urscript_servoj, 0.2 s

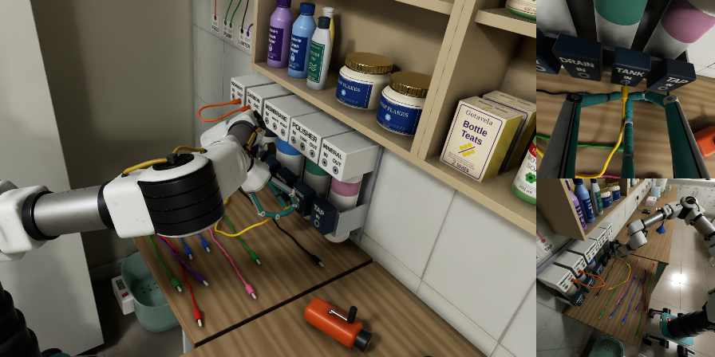R joints 122 44 -119 98 -110 63 -7, 714 -221 110, 62 -13 -78, -34 -93 -11, 8, tips 0 -14 197, 8 5 197, 1 7 194. Torso joints 289. Base. Camera 126 -899 780, 51 67 -54, 82 -56 8
servoj([2.1341, 0.7609, -2.0736, 1.7144, -1.9184, 1.0910, -0.1153])
rq_move(243)
set_thumb([0.000, -0.014, 0.197])
set_index([0.008, 0.005, 0.197])
set_middle([0.001, 0.007, 0.194])
set_torso([0.289])
set_base([0.000, 0.000, 0.0000])

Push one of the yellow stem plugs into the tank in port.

servoj([2.1299, 0.7568, -2.0721, 1.7021, -1.9176, 1.0860, -0.1222])
rq_move(210)
set_thumb([0.000, 0.014, 0.186])
set_index([-0.024, -0.014, 0.180])
set_middle([0.023, -0.013, 0.181])
set_base([0.000, 0.000, -0.0001])
